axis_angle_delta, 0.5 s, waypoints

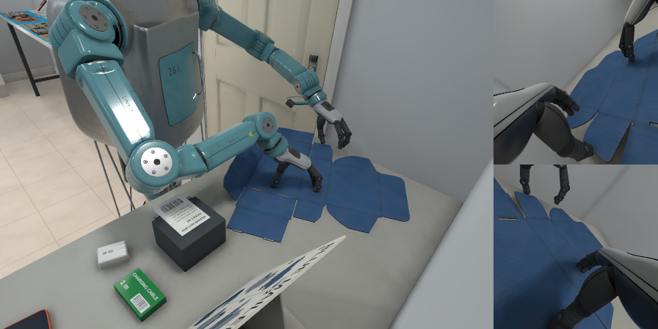R 496 -71 15, 4 1 -100, 97 26 4, 96, tips 15 -12 123, 21 106 124, 4 106 125. L 578 155 46, 25 -14 -96, -80 52 -29, 61, tips 10 -7 124, 21 -83 125, 4 -83 125. Base. Camera 549 -752 555, -23 78 -58, 95 30 3

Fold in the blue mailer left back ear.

right position: -0.3 -0.3 -1.3; rotation: -0.15 0.84 -0.52 1.2; gripper: 8.9; thumb: 0.6 0.7 0.2; index: 0.0 0.0 0.0; middle: -0.1 -0.8 0.2
left position: 0.0 -1.6 3.8; rotation: -0.90 0.38 0.20 0.5; gripper: 5.1; thumb: 1.0 -1.0 0.0; index: 0.0 0.0 0.0; middle: 0.0 0.0 0.0
base: 0.0 0.0 0.0
